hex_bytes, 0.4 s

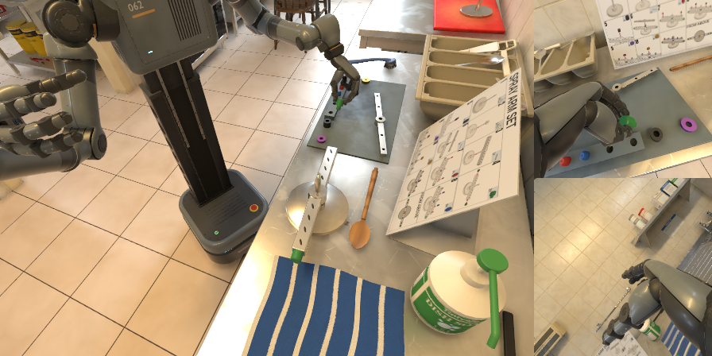R -268 180 309, 94 -11 32, 30 -18 -94, 96, tips 17 -13 122, 29 106 123, 6 107 125, -18 107 121. L 198 583 821, -23 93 -29, -95 -15 27, 15, tips 16 -30 123, 25 -63 125, 6 -61 124, -13 -42 57. Base. Camera 1529, -7 76 64, 100 9 0

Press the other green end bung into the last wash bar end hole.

8008008008008008000008008008008008008008008008008008008009C479A90E754B707CEFF0800800800800800800800800800800800800800800800
